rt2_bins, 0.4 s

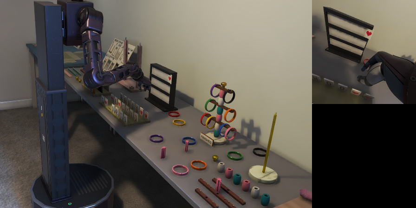R 378 -174 156, 8 36 -93, 99 -13 3, 7, tips 13 25 104, 13 53 105, 5 36 62, -8 34 55, -18 33 50. Base. Camera -499 -1739 738, 49 80 -35, 86 -51 6

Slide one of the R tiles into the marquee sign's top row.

0 57 142 101 126 130 133 235 128 128 128 128 128 128 128 128 128 128 128 128 128 128 128 128 128 128
